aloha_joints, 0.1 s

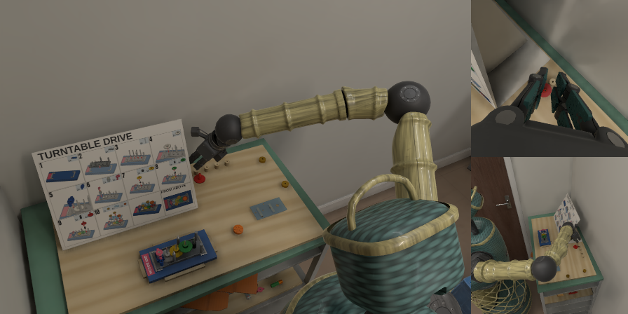R joints 120 25 62 106 -89 -48 49, 782 65 110, 41 28 -87, 55 -84 -1, 19. Torso joints 483. Camera -80 359 1059, 63 -32 -71, -37 -92 8
[2.100, 0.442, 1.075, 1.850, -1.556, -0.835, 0.848, 0.17, 0.483]

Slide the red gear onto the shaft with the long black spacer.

[2.082, 0.434, 1.056, 1.859, -1.606, -0.810, 0.888, 0.17, 0.483]
